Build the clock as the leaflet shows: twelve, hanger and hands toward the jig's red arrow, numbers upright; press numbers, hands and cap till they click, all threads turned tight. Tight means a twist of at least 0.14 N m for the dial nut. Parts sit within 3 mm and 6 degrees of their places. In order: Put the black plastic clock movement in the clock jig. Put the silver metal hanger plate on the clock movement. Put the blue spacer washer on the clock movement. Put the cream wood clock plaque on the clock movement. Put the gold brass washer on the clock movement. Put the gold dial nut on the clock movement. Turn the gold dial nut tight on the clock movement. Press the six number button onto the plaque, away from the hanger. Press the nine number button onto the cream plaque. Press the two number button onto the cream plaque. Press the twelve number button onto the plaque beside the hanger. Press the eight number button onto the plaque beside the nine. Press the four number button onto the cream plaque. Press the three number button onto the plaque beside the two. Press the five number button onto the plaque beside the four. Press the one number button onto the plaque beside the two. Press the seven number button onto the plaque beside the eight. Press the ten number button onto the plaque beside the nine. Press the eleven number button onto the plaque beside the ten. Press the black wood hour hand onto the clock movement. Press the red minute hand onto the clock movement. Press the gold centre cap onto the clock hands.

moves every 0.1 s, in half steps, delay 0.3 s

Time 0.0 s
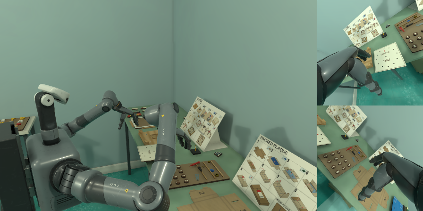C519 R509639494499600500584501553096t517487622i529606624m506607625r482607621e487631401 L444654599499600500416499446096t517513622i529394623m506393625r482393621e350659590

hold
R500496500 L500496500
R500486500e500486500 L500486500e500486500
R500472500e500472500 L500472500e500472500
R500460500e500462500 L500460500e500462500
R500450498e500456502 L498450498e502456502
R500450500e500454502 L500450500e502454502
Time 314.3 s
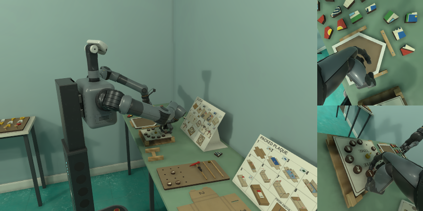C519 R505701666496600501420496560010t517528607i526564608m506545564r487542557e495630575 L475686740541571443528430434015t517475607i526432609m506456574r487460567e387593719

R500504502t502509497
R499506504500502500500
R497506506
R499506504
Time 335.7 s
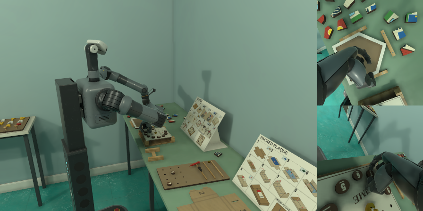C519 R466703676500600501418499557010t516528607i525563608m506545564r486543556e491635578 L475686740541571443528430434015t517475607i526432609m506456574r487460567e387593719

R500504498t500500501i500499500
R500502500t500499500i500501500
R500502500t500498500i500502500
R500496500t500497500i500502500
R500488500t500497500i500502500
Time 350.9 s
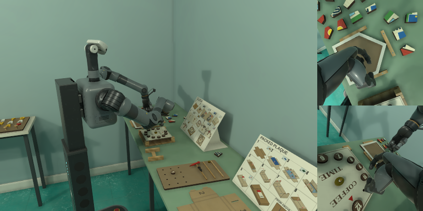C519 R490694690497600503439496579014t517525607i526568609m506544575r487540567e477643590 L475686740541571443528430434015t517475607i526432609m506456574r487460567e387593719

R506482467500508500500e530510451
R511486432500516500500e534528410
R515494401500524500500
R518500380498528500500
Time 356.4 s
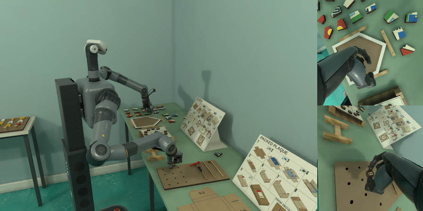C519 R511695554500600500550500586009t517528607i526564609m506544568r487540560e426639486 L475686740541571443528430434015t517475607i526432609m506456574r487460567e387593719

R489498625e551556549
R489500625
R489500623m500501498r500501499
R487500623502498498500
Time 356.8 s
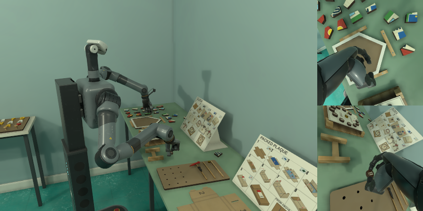C519 R509692579500600500550500587009t517528607i526564609m506544565r487541557e436649494 L475686740541571443528430434015t517475607i526432609m506456574r487460567e387593719

R487500623504498497500
R489500623
R489498623
R487498625502498500500
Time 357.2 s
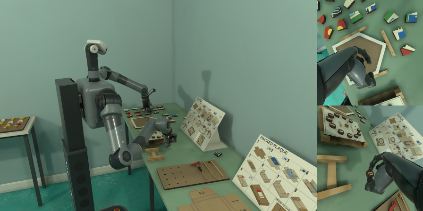C519 R507692606501600501549499587010t517528607i526564609m506545563r486542556e449660510 L475686740541571443528430434015t517475607i526432609m506456574r487460567e387593719

R487500623e531522605
R489500623502498500500
R489500623
R489500623504498499500
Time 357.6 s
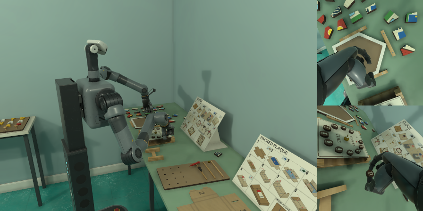C519 R504692633501600501548499588010t517528607i526564609m506545563r486542556e458666532 L475686740541571443528430434015t517475607i526432609m506456574r487460567e387593719

R487500625
R487500625e549468590
R486502619502498500500e575448576
R494514600e565446564
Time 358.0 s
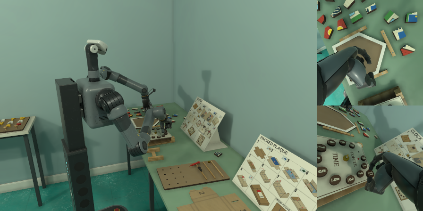C519 R502691661501600502547498588010t517528607i526564609m506545563r486542556e464666555 L475686740541571443528430434015t517475607i526432609m506456574r487460567e387593719

R496528575504500501500e541456549
R498538541e526470525
R500540512e517484504
R502526498e509494495
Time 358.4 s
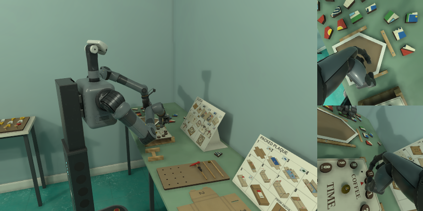C519 R499695683501600502546498589010t517528607i526564609m506545563r486542556e476655571 L475687740541571443528430434015t517475607i526432609m506456574r487460567e387593719

hold
hold
R500500500
R500502500t501506498i500493497
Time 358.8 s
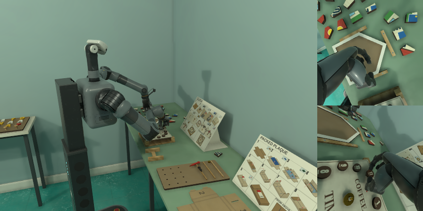C519 R499700684501600503546497589010t517528607i526564609m506545563r486542556e479652571 L475686740541571443528430434015t517475607i526432609m506456574r487460567e387593719

R498506500500498500500t501508497i499492496
R494508501i499491496
R496508503502498500500t501509497
R503508504
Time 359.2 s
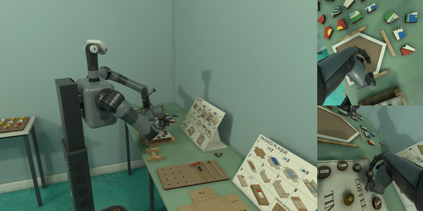C519 R499701685501600503546497589010t517528607i526564609m506545563r486542556e479653571 L475686740541571443528430434015t517475607i526432609m506456574r487460567e387593719

R505506503
R504504501
R502504500
R498506498
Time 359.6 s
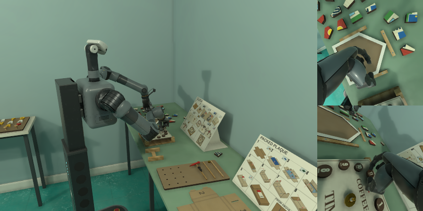C519 R499702685501600504545496589010t516528607i526564609m506545563r486542556e478653571 L475686740541571443528430434015t517475607i526432609m506456574r487460567e387593719

R498510498
R500514498
R502512500
hold
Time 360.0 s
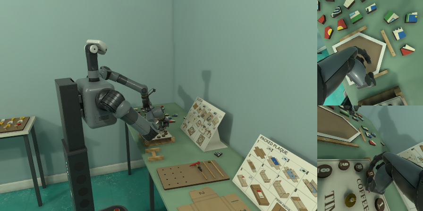C519 R499703685501600504545496589009t515528607i526564609m506545563r486542556e478653571 L475686740541571443528430434015t517475607i526432609m506456574r487460567e387593719

hold
hold
R502508500498500502500t502504499i500495498
R502504500t500501500i500499500
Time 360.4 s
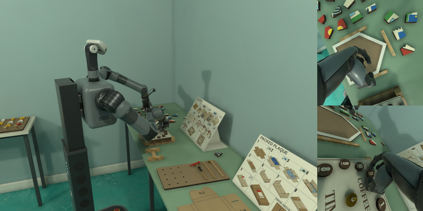C519 R499703685501600504545496589010t515528607i526564609m506545563r486542556e478653572 L475686740541571443528430434015t517475607i526432609m506456574r487460567e387593719

Rt500499500i500501500
R500502500t500498500i500502500
R502496500t500497500i500502500
R502488500t500497501i500502500
R502478500496500501500t500498500
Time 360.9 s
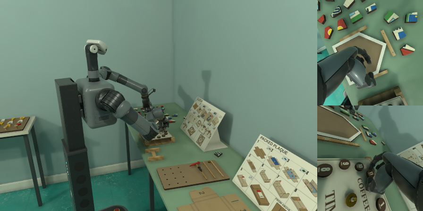C519 R499703685500600504545497589011t515528607i526565609m506545563r486542556e478653572 L475686740541571443528430434015t517475607i526432609m506456574r487460567e387593719

R500474500494500501500i500502500m500499503r500499502
R500482502496500501500t501500500m500500506r500499505
R500494500498500500500m500500506r500500506
Rt501500501m500500506r500499506
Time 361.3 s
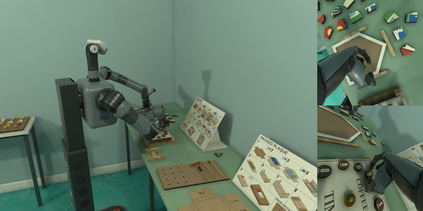C519 R499700685500600502545498589015t515525607i526567609m506545563r486542556e479652572 L475686740541571443528430434015t517475607i526432609m506456574r487460567e387593719

Rm500500505r500499505
R500502500t501500500m500499505r500499504
R498510500i500499500
R498518500m500500502
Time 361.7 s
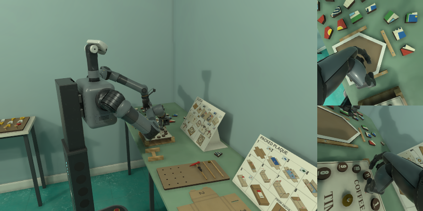C519 R499699685500600500545500589015t516524607i526569609m506544570r487541563e479651573 L475686740541571443528430434015t517475607i526432609m506456574r487460567e387593719

R500518500
R500514500
R500508500
hold
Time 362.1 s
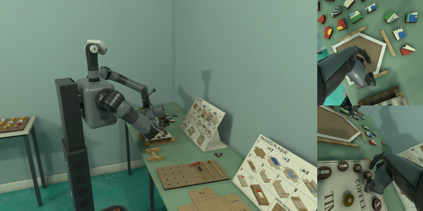C519 R499701685500600500545500589015t517525607i526568609m506544575r487540566e479652573 L475686740541571443528430434015t517475607i526432609m506456574r487460567e387593719

hold
Rt500502500i500497500
Rt500505500i499495500
hold
Rt500499500i499495500
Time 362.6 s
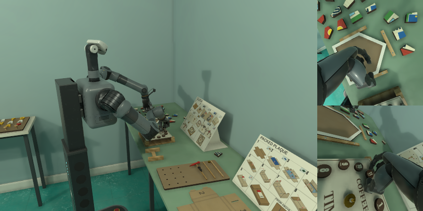C519 R499703685500600501545500589014t517525607i526567609m506544575r487541566e478652573 L475686740541571443528430434015t517475607i526432609m506456574r487460567e387593719

Rt501500500i500498499
Rt501503499i500497498m500500498r500500498
Rt501505498m500500497r500500497
Rt500502499i500499499m500500497
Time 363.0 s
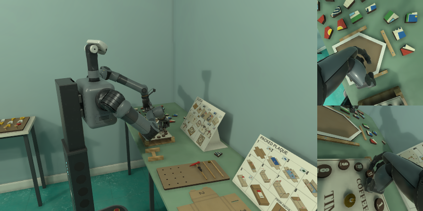C519 R499703685500600501545500589012t517525608i525563609m506544575r487541566e478652573 L475686740541571443528430434015t517475607i526432609m506456574r487460567e387593719

Rm500500497r500500497
Rm500500497r500500497
R500500500500502498500m500500497
R500500500500510498500
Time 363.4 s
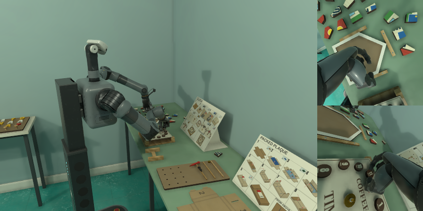C519 R499703685500600501545500589011t517527607i526564609m506544571r487541563e478652573 L475686740541571443528430434015t517475607i526432609m506456574r487460567e387593719

R498500498500518500500
R498498498500522500500
R500498500500520500500
R500500500500512500500
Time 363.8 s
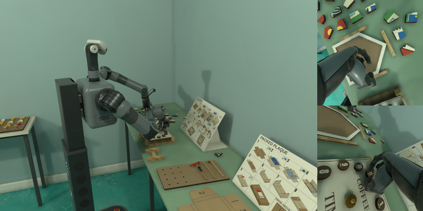C519 R499703685500600500551499586011t517527607i526565609m506544569r487541561e477653574 L475686740541571443528430434015t517475607i526432609m506456574r487460567e387593719

hold
hold
R500500500500498500500i500497499m500500499r500501499
R500502500500494500500t501502499m500500498r500501498
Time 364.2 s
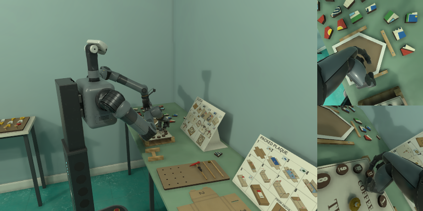C519 R499703685500600500559499580011t517527607i526565609m506544569r487541561e475654575 L475686740541571443528430434015t517475607i526432609m506456574r487460567e387593719

R500504500t501503499i500495498m500500497
R500508500r500501498
R500508500t500503499
R500508500t500504499m500501498r500501498
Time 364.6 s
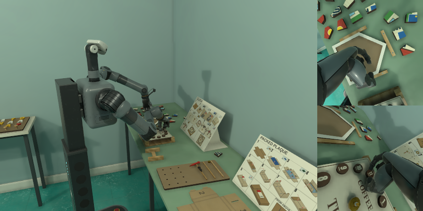C519 R499703685500600500557499582010t517527607i526564609m506544567r487541559e475654574 L475686740541571443528430434015t517475607i526432609m506456574r487460567e387593719

Rt501505499i500494498
R500508498t501506499i499493498
Rt501507498
Rt501508498i499491497
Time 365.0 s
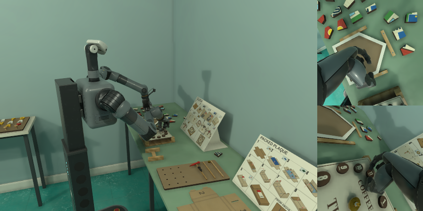C519 R499703685500600501557499582010t517528607i526564608m506545564r486543557e475654575 L475686740541571443528430434015t517475607i526432609m506456574r487460567e387593719

Rt501506498i499493497
R500506500t501502499i500498499
R500504500498500500500t500499500i500501500
Rt500498500
R500502500t500497500i500502500
R500494500
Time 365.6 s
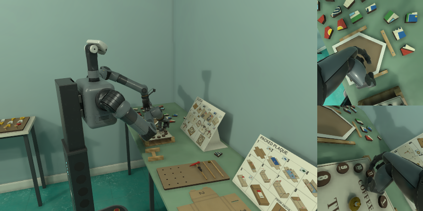C519 R499703685500600500557499582010t517528607i526564608m506545564r486543557e475654575 L475686740541571443528430434015t517475607i526432609m506456574r487460567e387593719

R500484500
R500464500
R501448496i500501500m500499504r500499504e525482494
R506442485500504500500t501500501m500499507r500499505e532480485
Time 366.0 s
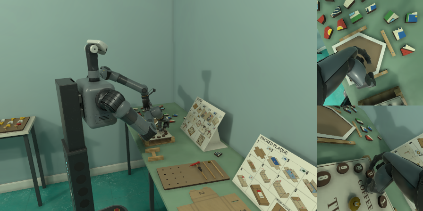C519 R499702685500600500557500582014t516525607i526566608m506545564r486543557e476654575 L475687740541571443528430434015t517475607i526432609m506456574r487460567e387593719

R514448468500508500500m500498508r500499505
R527470434500516500500m500500506r500499505
R541490401500524500500m500500504r500499505
R545500385498528500500
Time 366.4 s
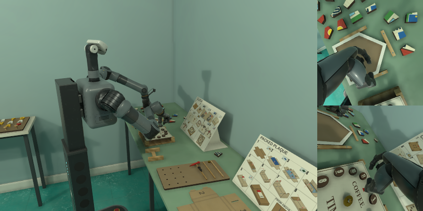C519 R500691682500600500560499580014t517525607i526567608m506544570r487542562e481651571 L475687740541571443528430434015t517475607i526432609m506456574r487460567e387593719

R546500383498528500500m500500502
R547500385500528500500e496508410
R547502385500528500500e492502410
R547502385498528500500e486500415
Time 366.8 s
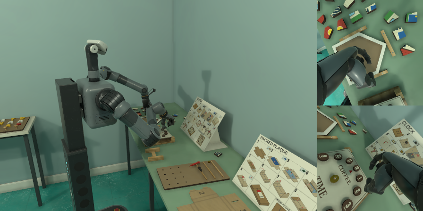C519 R510689659501600500574499567014t517525608i526567608m506543574r487541566e480656553 L475686740541571443528430434015t517475607i526432609m506456574r487460567e387593719

R547502385498530500500e483498420
R547502385498530500500e479494422
R547500385498528500500e477490424
R547500385498528500500e476486427
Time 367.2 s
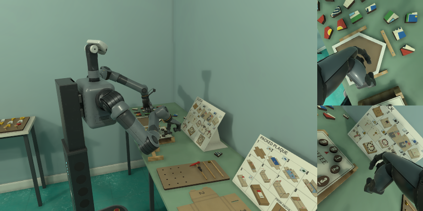C519 R520689634500600501587499550014t517525608i526567608m506544575r487541566e477656534 L475687740541571443528430434015t517475607i526432609m506456574r487460567e387593719

R545500385500528500500e474482431
R545500387500528500500e473480435
R547500386498528500500e474478441
R547500386498528500500e472478445
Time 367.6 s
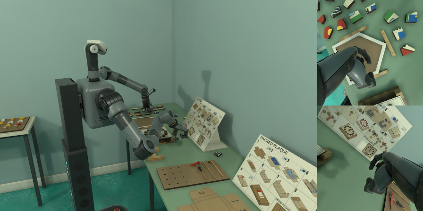C519 R530689609500600501595500531014t517525608i526567608m506544575r487541566e472653517 L475686740541571443528430434015t517475607i526432609m506456574r487460567e387593719

R545500385500528500500e471478450
R545500387500528500500e474478455
R545502387498528500500e477478463
R543514391498528498500e478484471
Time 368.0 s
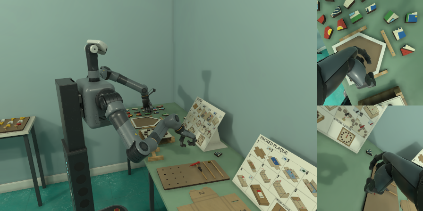C519 R540689584500600501600500510014t517525608i526567608m506544575r487541566e465648505 L475687740541571443528430434015t517475607i526432609m506456574r487460567e387593719

R541530401498526498500
R527552436500518500500
R512566472500506500500
R503562494
